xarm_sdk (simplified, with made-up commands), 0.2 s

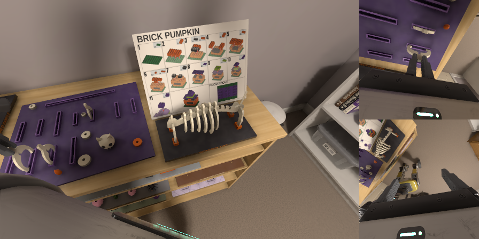R 316 -250 553, 0 0 -100, 0 -100 0, 110. L 166 535 104, 0 0 -100, -81 -58 0, 13. Base. Head 17 53. Camera 111 21 506, 58 17 -80, 29 -96 0
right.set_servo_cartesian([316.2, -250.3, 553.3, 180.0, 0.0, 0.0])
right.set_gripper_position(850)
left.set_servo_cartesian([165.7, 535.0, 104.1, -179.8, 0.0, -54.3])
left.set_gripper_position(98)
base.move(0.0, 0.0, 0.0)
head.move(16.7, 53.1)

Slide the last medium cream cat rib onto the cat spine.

right.set_servo_cartesian([316.1, -250.5, 553.3, 180.0, 0.0, 0.0])
left.set_servo_cartesian([171.8, 528.5, 143.1, -179.8, 0.0, -54.2])
left.set_gripper_position(0)
